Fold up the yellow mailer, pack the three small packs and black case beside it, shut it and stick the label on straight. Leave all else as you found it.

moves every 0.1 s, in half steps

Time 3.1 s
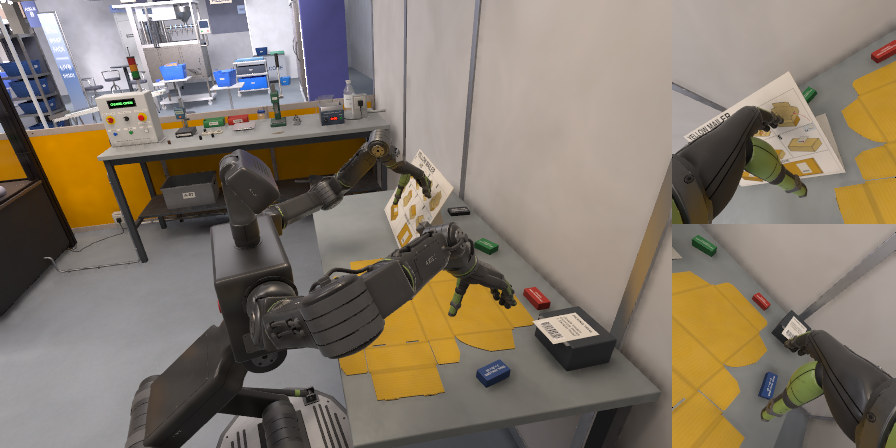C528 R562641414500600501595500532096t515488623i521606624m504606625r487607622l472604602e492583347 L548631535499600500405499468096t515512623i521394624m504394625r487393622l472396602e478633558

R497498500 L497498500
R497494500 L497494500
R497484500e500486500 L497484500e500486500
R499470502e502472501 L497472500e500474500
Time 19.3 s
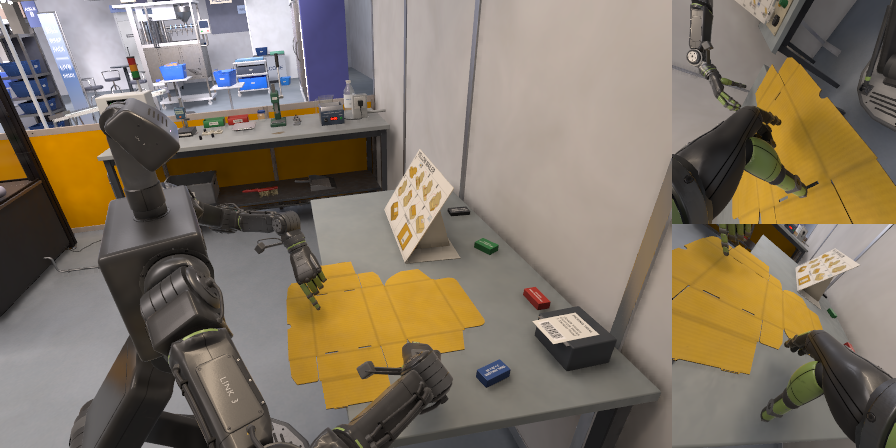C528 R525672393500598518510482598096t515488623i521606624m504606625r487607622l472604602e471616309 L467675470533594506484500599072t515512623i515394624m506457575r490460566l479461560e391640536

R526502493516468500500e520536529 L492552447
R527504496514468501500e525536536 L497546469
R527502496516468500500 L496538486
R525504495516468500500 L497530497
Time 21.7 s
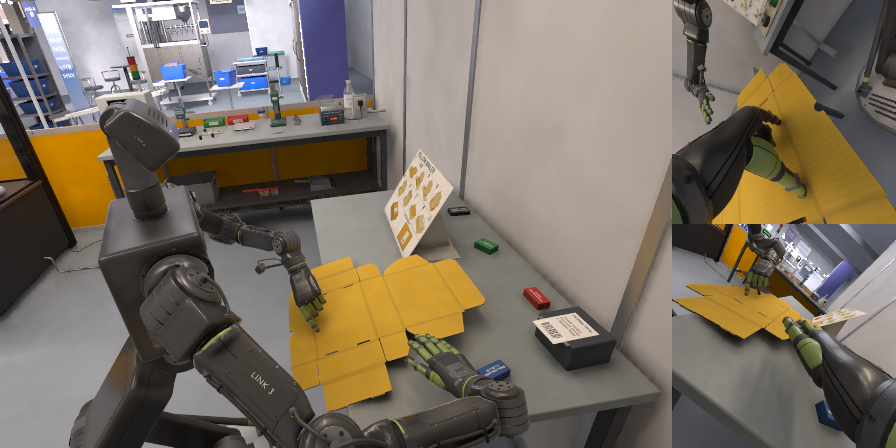C528 R536676392487592537468461586029t556604575i527643597m504653602r482645598l461620589e484630330 L467686464534594505486500599072t515512623i516395623m506457575r490460566l479461560e391647531

R517566504 Li500504501
R520578511 Li500505502
R514572521l500503497 Li500506502
R500550544 Li500506502
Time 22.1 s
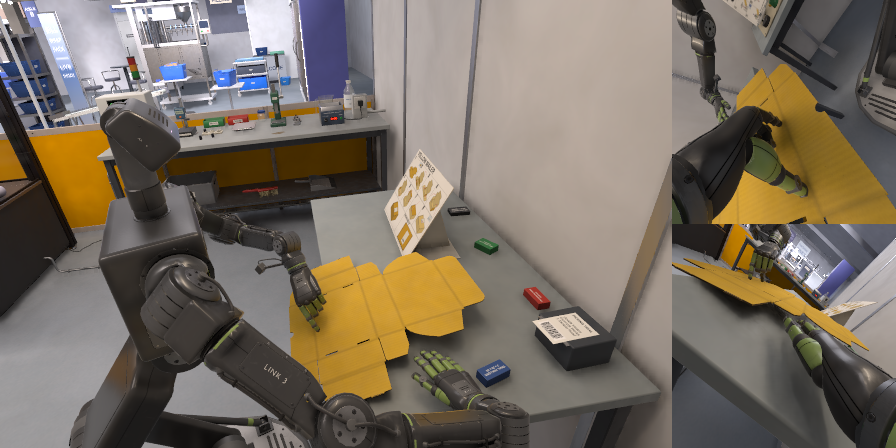C528 R540692395486592537468460586029t555604574i527643597m504653602r482645598l461621588e488635342 L467686464534594505486500599070t517512623i515399625m506457575r490460566l479461560e391647531

R488530562 Li500506501
R485516570l499502497 Lt500499500i500505501
R485508570l499502497e499510517 Li500505501
R485502570
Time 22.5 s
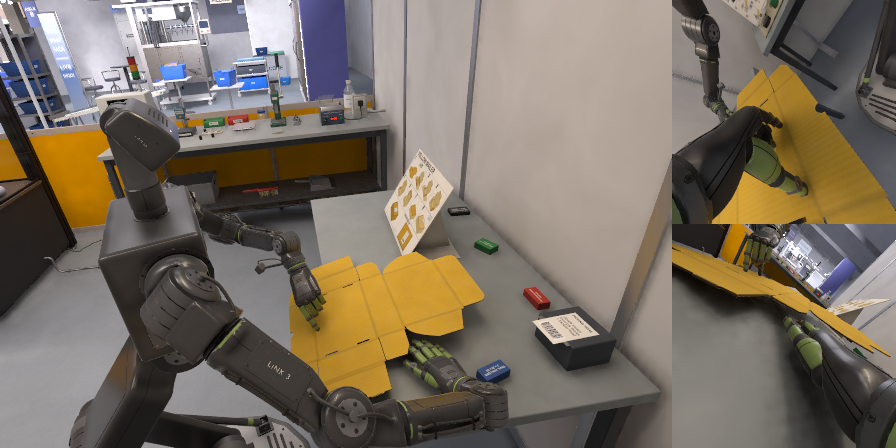C528 R537695410487592537468461586029t555604574i527643597m504653602r482645598l460622587e488639348 L467686464534594505486500599068t517512623i515402625m506457575r490460566l479461560e391647531

R485498570l500501498 L500492503t499499500
R485498570l500502497 L507466503501500498500t499500500i501504501
R485498563l500502498 L520446504501500493500t499501500
R491496536m501499502l499503497 L539452506502500481500i500494499
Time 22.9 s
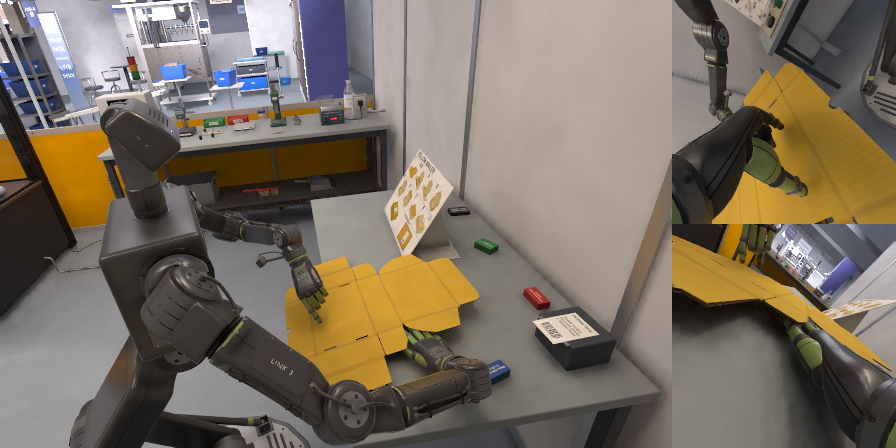C528 R534695424486592537468461586029t555604574i527643597m504653602r482645598l460622586e488641353 L470679465537593505486500599066t516512623i516405626m506457575r490460566l479461560e393645532

L553472507504500470500i499490498
Rm501500500l499502497 L561486508506500464500i499491498
Rm500501499 L559498507505500465500i500495498
L546518507504500473500i500498499
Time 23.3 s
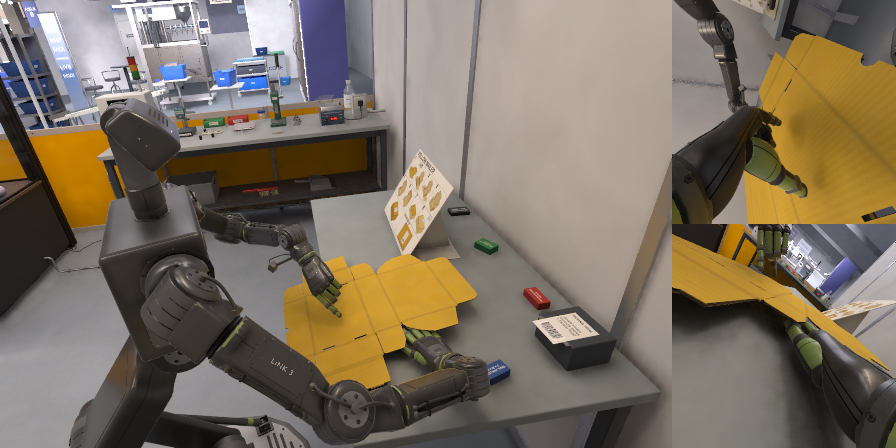C528 R534695424487592537468461586029t555604574i527643597m505653602r482645598l460623585e488641353 L484677467558581508486500599072t515512623i515395624m506457575r490460566l479461560e395646530

Rm499501499 L529538506502500481500
L513548503502500488500
R497492500496498502500 L502544501
R493476497488494511500i500500501m500501499 L497528500500500500500
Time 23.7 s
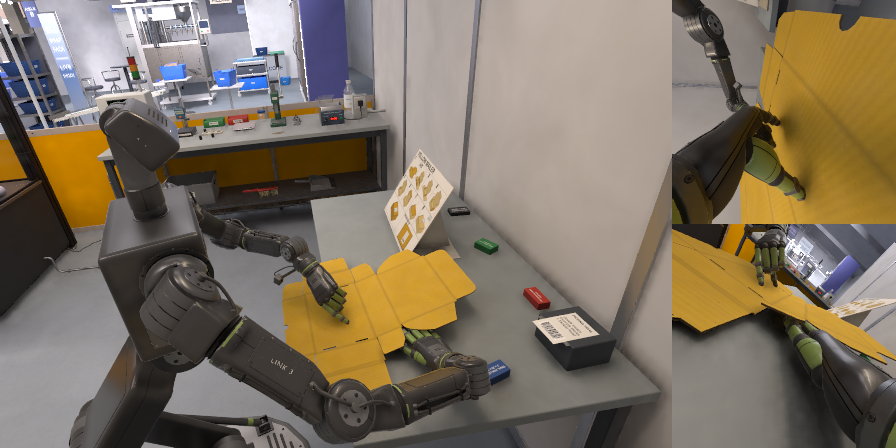C528 R534695423485593534468463587028t555604574i526642598m504653603r482645598l460623585e489641354 L487684467565576509486500599074t511514622i512395623m506457575r490460566l479461560e393650528

R490460497481490518500 L497520503
R487458497476490520500i501502498 Lt506497502i505499501
R483458496475490521500m501502498 Lt507496502
R478460495475490521500i502502498m501502497 Lt508496502
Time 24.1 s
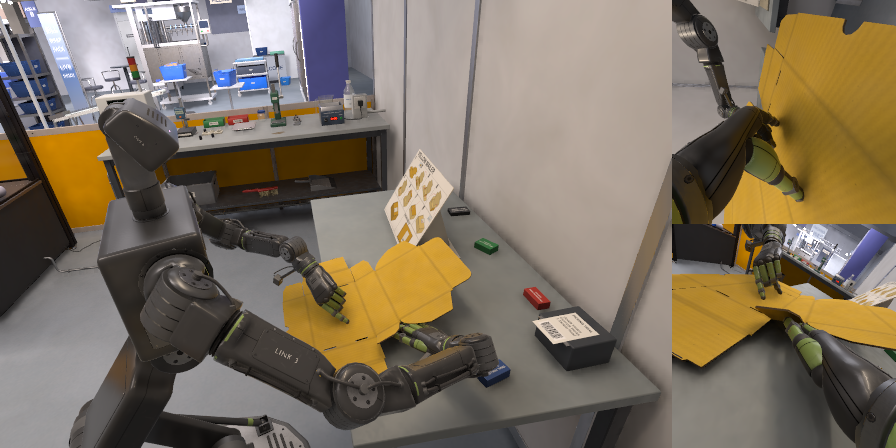C528 R530687421469594515467474591029t555604575i523640601m504654601r482645598l460623585e493636356 L487684467565575509486501599074t510515622i511395623m506457575r490460566l479461560e392650528

R474460494475490521500i504502497m501501499 Lt510495502i507499500
R465462495476490520500i505503496m500497502e512478502 Li507499500
R456468497483490515500i505504495m500500499e504486488 Lt511494503i508500501
R447476498491488505500i506506494 Lt511494503i507501501
